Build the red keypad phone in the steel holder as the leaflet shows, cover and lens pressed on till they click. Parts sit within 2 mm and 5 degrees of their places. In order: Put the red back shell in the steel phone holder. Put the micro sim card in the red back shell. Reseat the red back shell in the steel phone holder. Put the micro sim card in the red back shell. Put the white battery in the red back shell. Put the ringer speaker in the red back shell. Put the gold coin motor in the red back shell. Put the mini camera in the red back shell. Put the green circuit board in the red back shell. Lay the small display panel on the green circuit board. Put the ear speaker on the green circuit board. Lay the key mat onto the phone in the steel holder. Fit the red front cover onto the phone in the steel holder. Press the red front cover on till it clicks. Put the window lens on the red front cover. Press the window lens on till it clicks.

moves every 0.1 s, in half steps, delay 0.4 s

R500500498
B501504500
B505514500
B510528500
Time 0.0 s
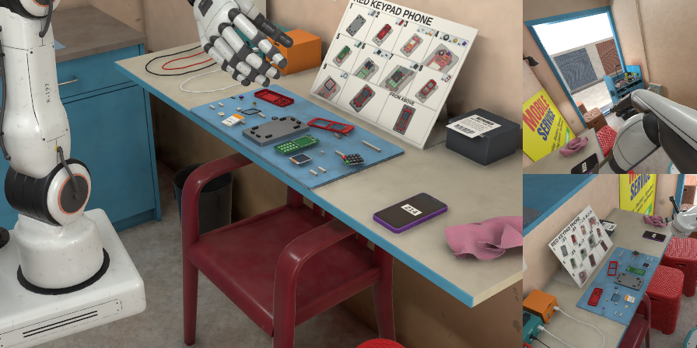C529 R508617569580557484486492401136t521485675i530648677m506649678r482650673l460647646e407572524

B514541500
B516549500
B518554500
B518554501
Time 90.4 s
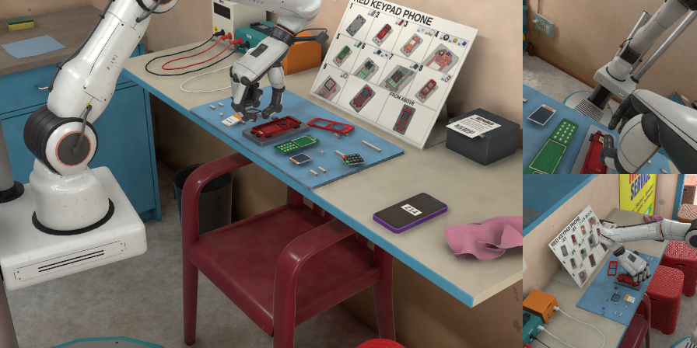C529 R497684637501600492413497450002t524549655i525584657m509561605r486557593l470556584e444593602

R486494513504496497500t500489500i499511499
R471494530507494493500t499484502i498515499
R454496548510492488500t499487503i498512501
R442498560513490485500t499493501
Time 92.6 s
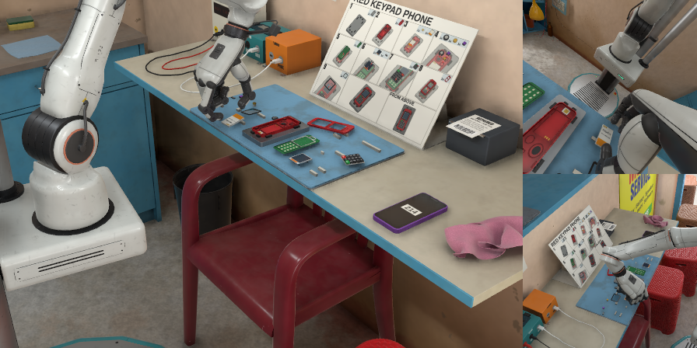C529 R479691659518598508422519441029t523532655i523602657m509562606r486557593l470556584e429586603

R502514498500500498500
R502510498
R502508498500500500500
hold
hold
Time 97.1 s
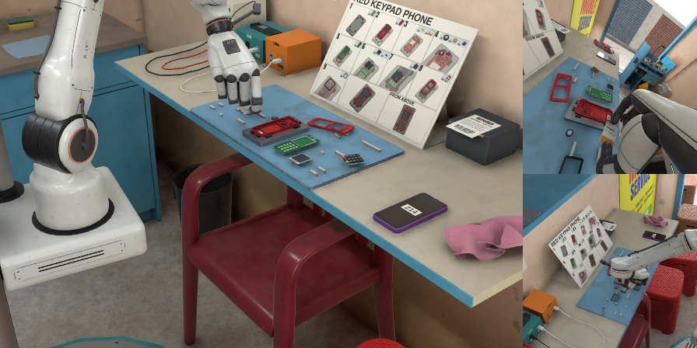C529 R490684651507600505543501410025t524535655i524599656m509564589r485561579l469559572e416578595

hold
hold
R503498495500486500500
R509500492498470500500
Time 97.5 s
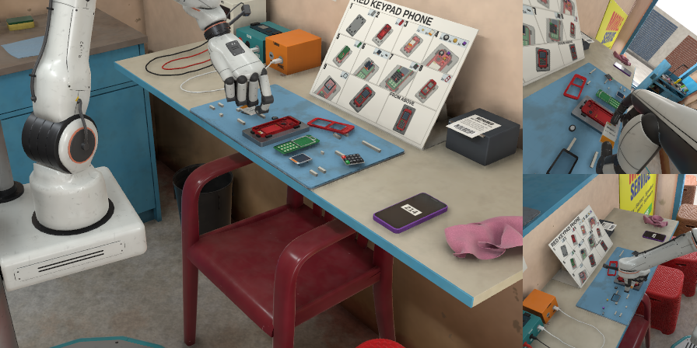C529 R492684650506600504560500420025t524535655i524599656m509564589r485561579l469559572e414577591

R510498488498462500500
R510498490498462500500
R510496490498464500500
R508496490500464500500
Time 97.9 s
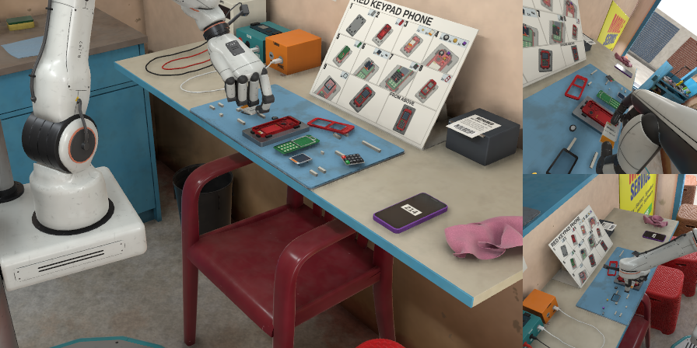C529 R492684650506600505566499425025t524535655i524599656m509564589r485561579l469559572e413576589

R508496490500464500500
R510498490500464500500
R510498490500464500500
R510498490500462500500
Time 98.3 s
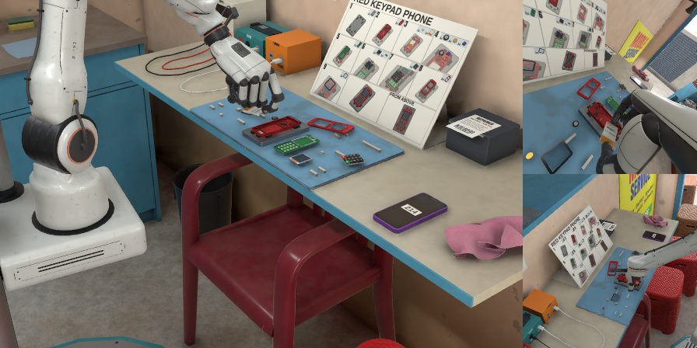C529 R495684648504600504585499447025t524535655i524599656m509564589r485561579l469559572e409574582

R508496490500464500500
R508496490500464500500
R510496490502462500500
R512496489502464500500
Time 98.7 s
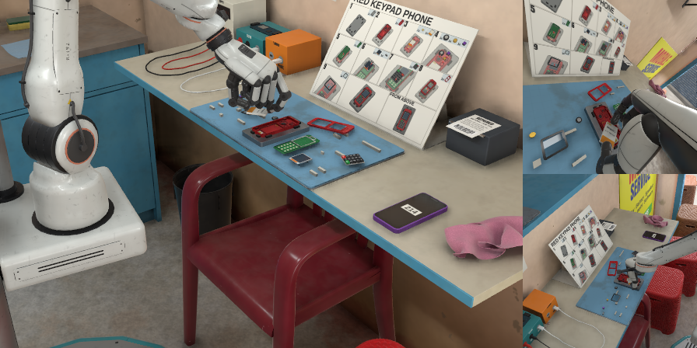C529 R497684647502600503596499473025t524535655i524599656m509564589r485561579l469559572e406572575

R510498490500464502500
R511498492502464502500
R510498490502464502500
R510498490502466500500
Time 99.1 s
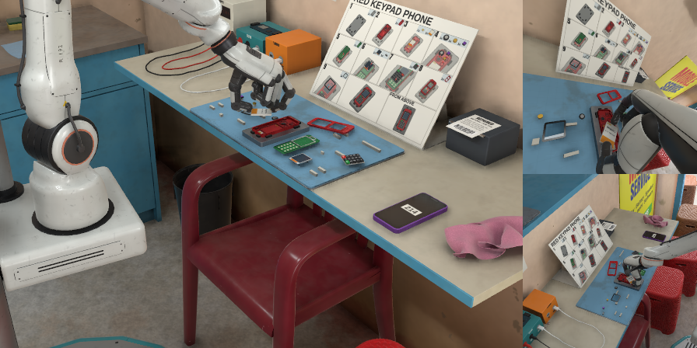C529 R499684645500600503600500502025t524535655i524599656m509564589r485561579l469559572e403572571

R510500490502468500500
R510502490502470502500
R510508490502472502500
R509516492502472502500
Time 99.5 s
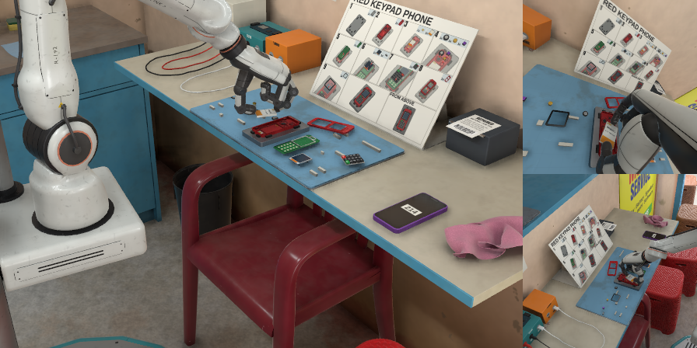C529 R501684643497600502595502530025t524535655i524599656m509564589r485561579l469559572e402572569

R507522493502476502500
R505528495
R500530498502498500500
R498518498
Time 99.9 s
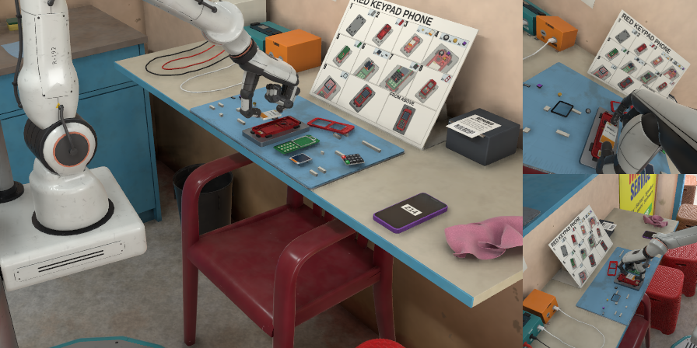C529 R503686642496600502586503551025t524535655i524599656m509564589r485561579l469559572e404572570

R498506498500500500500
hold
hold
hold
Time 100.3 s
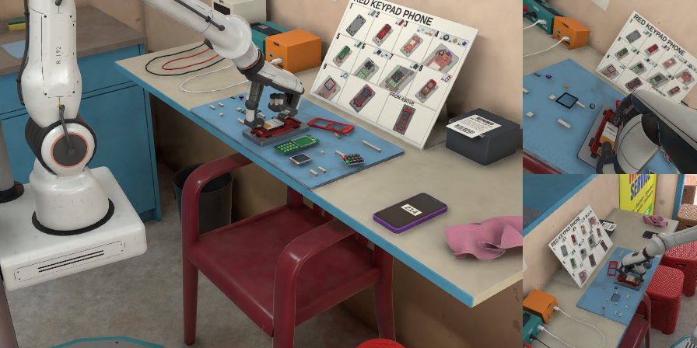C529 R503692641495600502581503558025t524535655i524599656m509564589r485561579l469559572e408572571

R500498498
R500498500
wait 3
R498504498502500502500
R500506498503502504500
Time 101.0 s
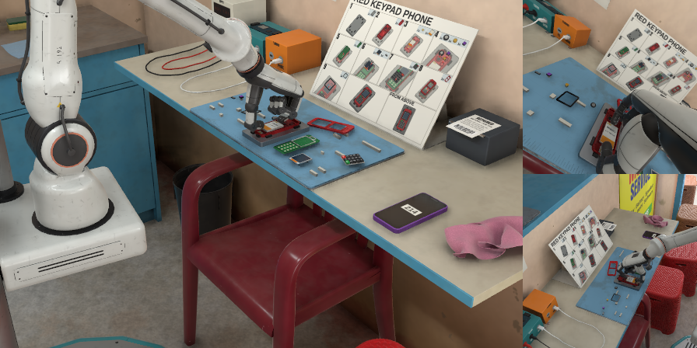C529 R504692642495600502581503558025t524535655i524599656m509564589r485561579l469559572e408572572

R500504500
R500500500
Rt501506498i500496499
hold
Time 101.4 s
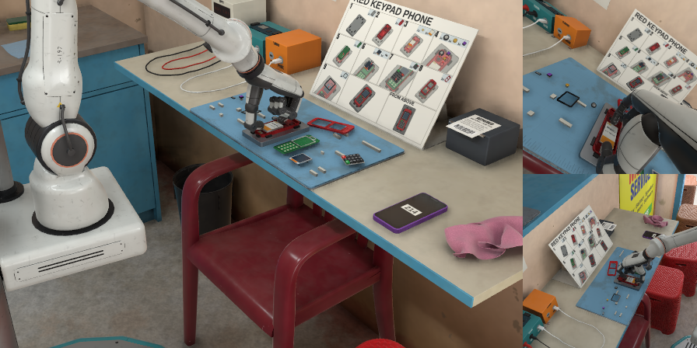C529 R503693642494600503581503558025t524535655i524599656m509564589r485561579l469559572e409572572

Rt501504498i501497499
Rt500501500i500499500
Rt500499500i500501500
Rt500498500
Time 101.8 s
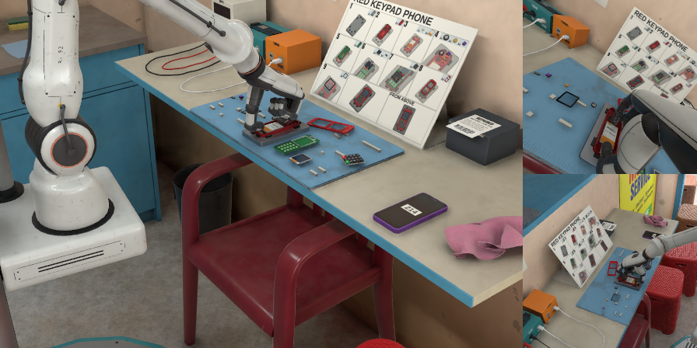C529 R503693642493600503582504558025t524535655i523599656m509564589r485561579l469559572e409572572

Rt499497500i499502501
Ri500502500m500499504r500499502l500499502
Ri500501500m500499505
Rt500499500m500499506r500499502l500500503
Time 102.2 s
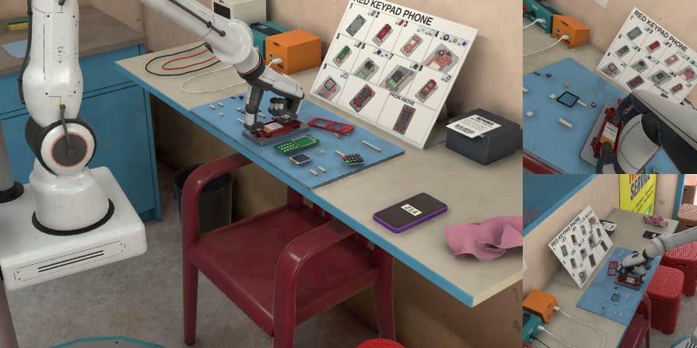C529 R503693642493600503582504558026t524534655i524600656m509564589r485561579l469559572e409572572

Rm500499508r500499502l501498507
R500492498m500499508r501496505
R498482498m500500506r501496506l501499504
R498466498m500500504r500497505l501500502
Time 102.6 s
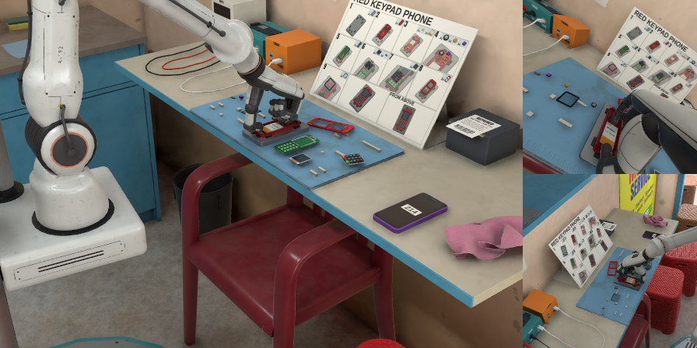C529 R503693642493600503582504558028t523532655i523602657m509562594r485560582l468559575e409573572

R500458498m500500503r500500503l501500502
R500470498r500500503
Rl500500502
R500498500m500500501r500500502l500499502
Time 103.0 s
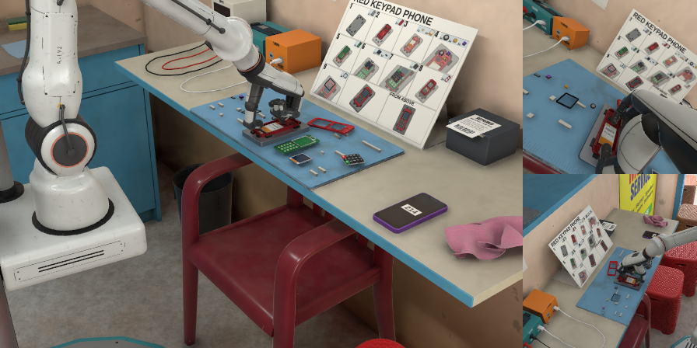C529 R503690642493600503582503558028t523532655i523601657m509562603r486555588l469557581e407572571

Rr500501502
R500498500502498500500t500506500i500497500r500502502l501499501
R500494512502494500500t501511500i501492500
R504490530500490500500t501514500i501488500
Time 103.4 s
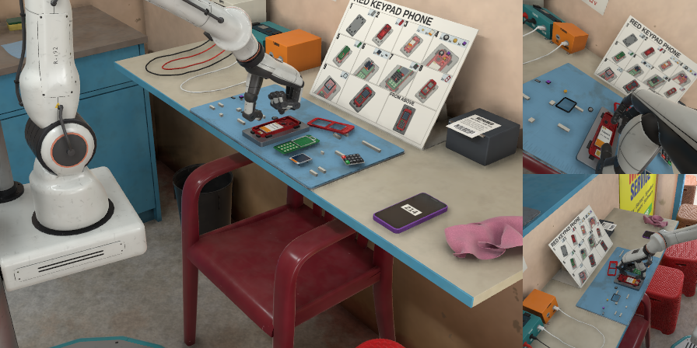C529 R503686642494600503582503558028t523532655i523601657m509561605r486555591l469556584e405572570

R512492559500480498500i502488500
R516498582501472496500t500498499i500499499m500500499l500500499
R515510585501472496500t500493500i500498500m500501500l501500500
R512520571501476496500t500498500i500497500l501500500
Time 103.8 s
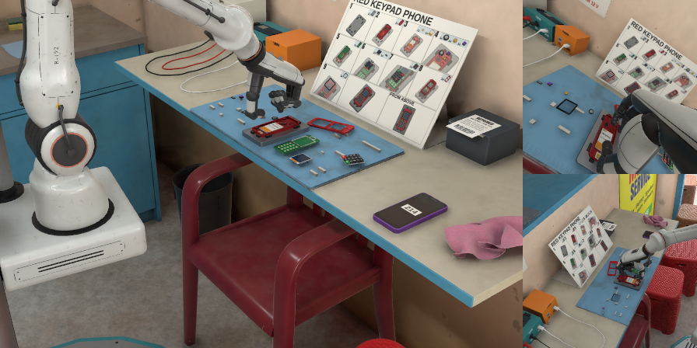C529 R504685645493600503579503561014t524542655i524594657m509561605r486557593l470555585e407572571

R505528538502486498500t500504500l500500501
R500528512t500503500i500499500
R500516498t500504499i500497499m500500499r499500499l500500499
Rt500501500i500499500m500500501r499500500l500500499
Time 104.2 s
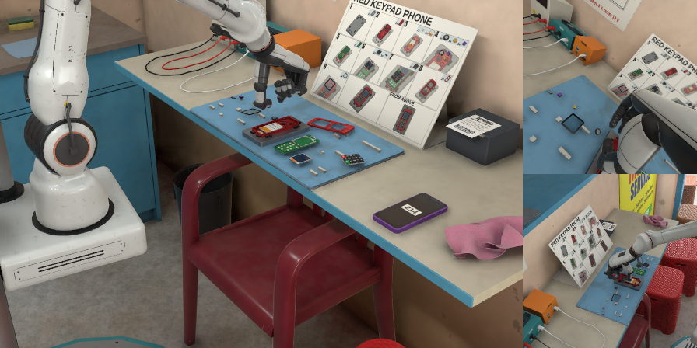C529 R507687662495600501565502576013t524540655i525589657m509562605r486557593l470555584e418575580

Ri500499499m500500501
Rt500502499i500497499m500500498r500500498l500500498
R498500498t500500499i500499500m500500501r500500501l501500500
R498510498t500502499i500498499m500500499r500500499l501500499
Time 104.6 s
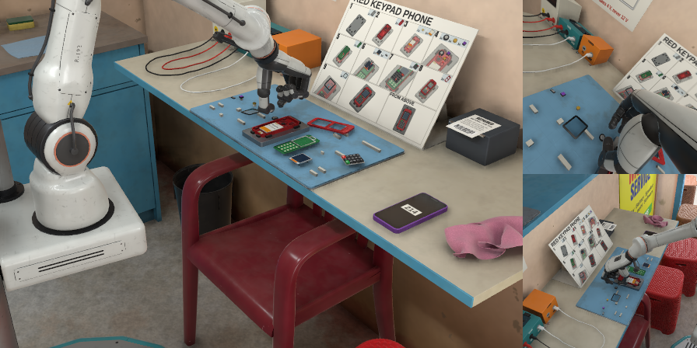C529 R507691664496600502564502577007t524545654i525586656m509562604r486557593l470555584e420576581

R498520500502500500500t500501501i500502501m500500502r500500502l501500501
R498524500r500500501l500500501
R498522498i500501501
R498516498
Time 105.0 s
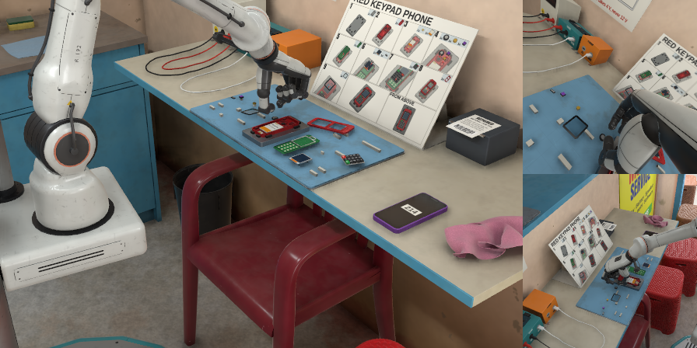C529 R507692664496600502564501577005t524546654i525585656m509561605r486557593l470555584e420576582

R498508498
R500502498
hold
hold
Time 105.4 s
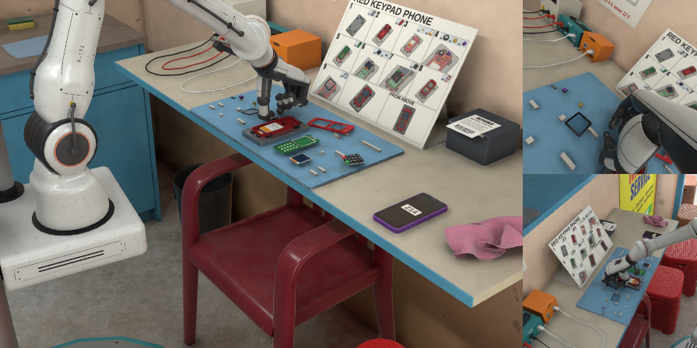C529 R507697664496600503564501577005t524547655i525586657m509561606r486557594l469555585e422577583

hold
Rt500503500i500497500
Rt500505500i500495500
Ri501494500
Rt500504500i501494500
Rt500499499i500499499
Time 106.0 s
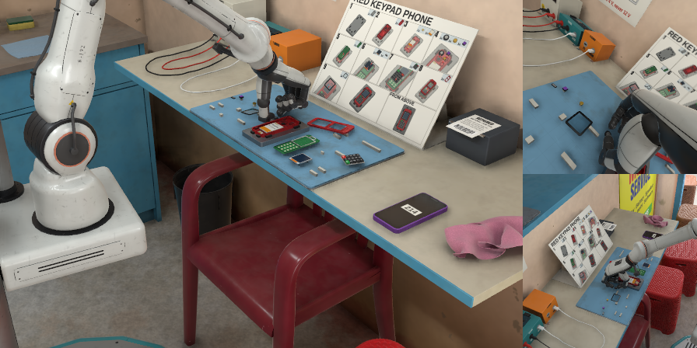C529 R507698664496600503564501577004t525548655i525586657m509561606r486557594l469555585e423577583

Ri500498498m500500498r500500498l501500499
Rt500500498m500500496r500500497l501501497
Rt500503499i500498499r500501496
Rm500500497l500500498
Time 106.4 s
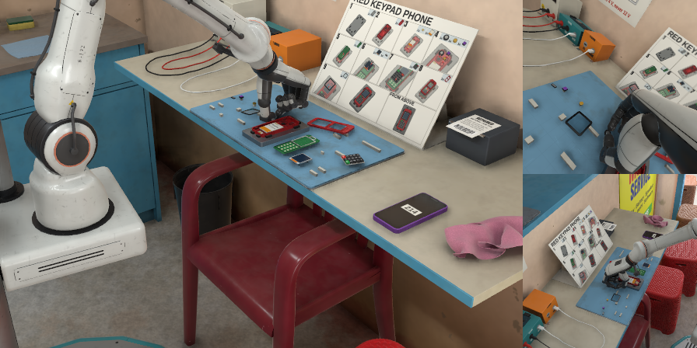C529 R507698664496600503564501577000t525551655i526581658m509561606r486557594l469555585e423577583

Rt500503500l500500498
Rm500500498r500500499
hold
R498492498
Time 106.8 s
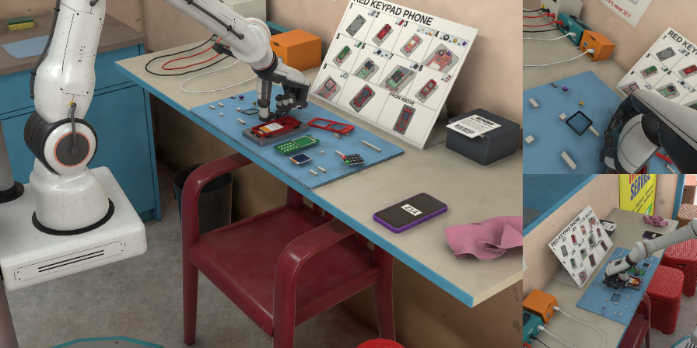C529 R507698664496600503564501577000t525550654i526581657m509562601r486558590l470556582e423577583

R498486498
R500474498
R501462496
R504446487502500502500
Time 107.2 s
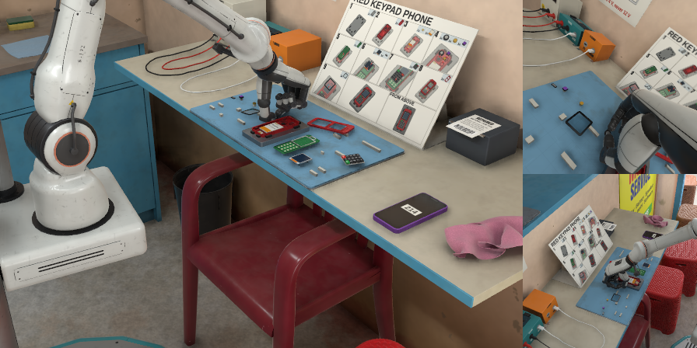C529 R507697664496600503564501577000t524550655i526581657m509562600r486558589l469556580e422577583

R507438474503500504500
R516458448508500509500
R525488428511500512500
R522520437508500511500
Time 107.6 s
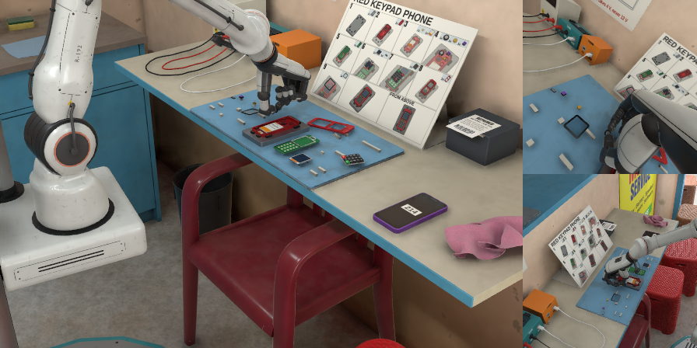C529 R507690663496600503564500577000t524550655i526581657m509562600r486558589l469556580e419575580

R513538461505500507500
R504540481
R500530492
R498516498
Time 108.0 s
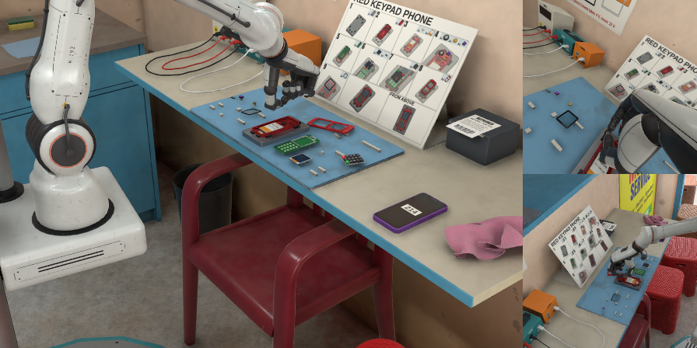C529 R511686652489599510564499577000t524550655i526581657m509562600r486558589l469556580e419575576

hold
hold
hold
R500500498500500502500
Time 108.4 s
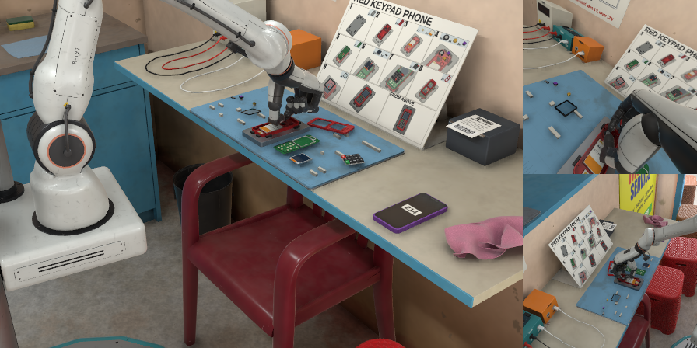C529 R512693650487599511564500577000t524550655i526581657m509562600r486558589l469556580e423576577

R500502498503500504500
R500502498
hold
hold
Rt500502499i500499500
